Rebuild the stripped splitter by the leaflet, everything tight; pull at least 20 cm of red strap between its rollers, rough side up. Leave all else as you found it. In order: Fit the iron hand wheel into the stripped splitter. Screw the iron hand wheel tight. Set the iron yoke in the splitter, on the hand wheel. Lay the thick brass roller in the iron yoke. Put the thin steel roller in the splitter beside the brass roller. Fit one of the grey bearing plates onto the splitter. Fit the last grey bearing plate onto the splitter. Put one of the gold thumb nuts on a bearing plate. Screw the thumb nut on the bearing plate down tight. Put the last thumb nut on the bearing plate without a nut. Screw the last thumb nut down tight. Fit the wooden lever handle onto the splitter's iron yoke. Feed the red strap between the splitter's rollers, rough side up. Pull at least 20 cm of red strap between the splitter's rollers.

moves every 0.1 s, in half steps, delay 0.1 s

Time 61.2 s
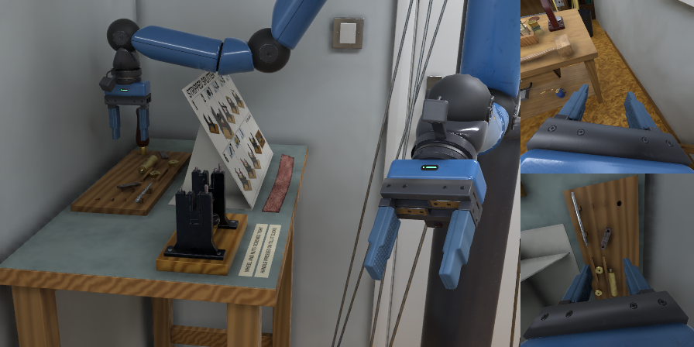C518 R427596600500600500401500510056e507544597 L538571387463557427419518555066e594556500

R510508600500500500500
R508518578
R505528550
R502528524
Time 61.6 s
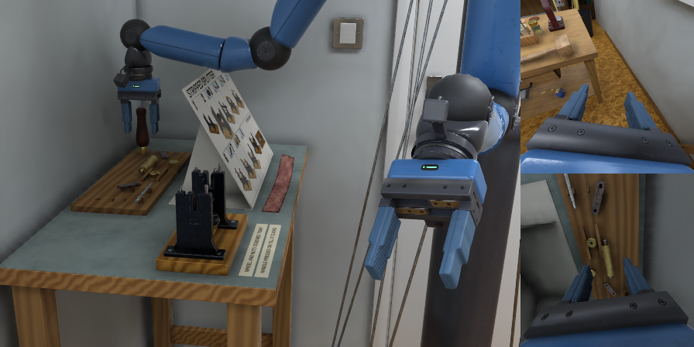C518 R429599622500600500400500510056e507544605 L538571387463557427419518555066e594556500

R501520506
R500510500
R502504498
hold
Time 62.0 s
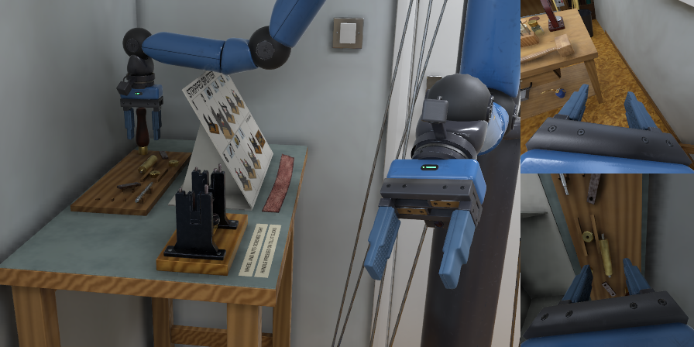C518 R430603625500600500400500510056e507543606 L538571387463557427419518555066e594556500

R500500500
hold
hold
hold
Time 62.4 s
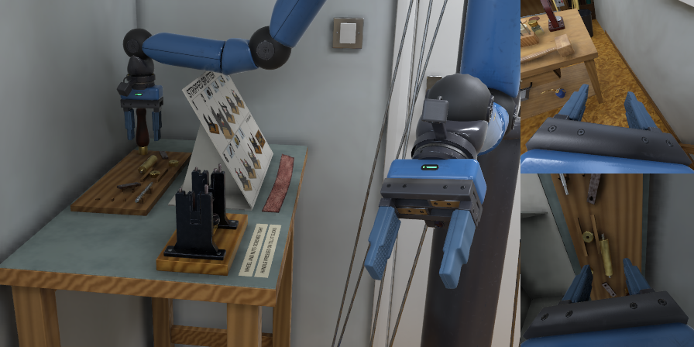C518 R430603625500600500400500510056e507544606 L538571387463557427419518555066e594556500

R501534510497502488472
R504566520494504478500
R504566520494504478500
R504554516494502482500
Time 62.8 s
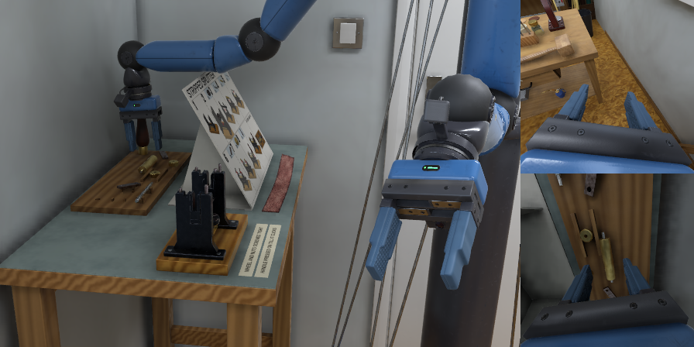C518 R430613627511599497401511511052e501539609 L538571387463557427419518555066e594556500

R503544510497502488500
R506532503499500494500
R508520499500500498500
R504510500
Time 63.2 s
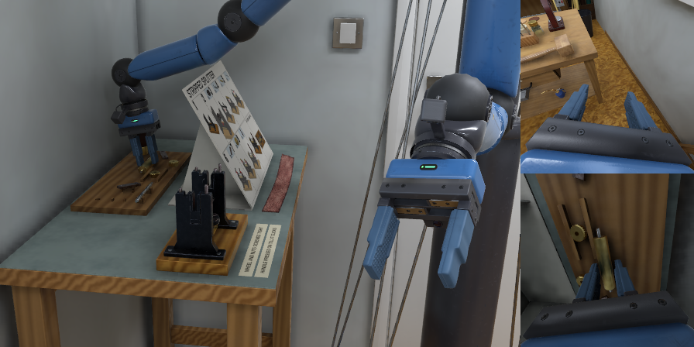C518 R431622629519598495403519512028e490529613 L538571387463557427419518555066e594556500

hold
hold
R502502500500500498472
hold
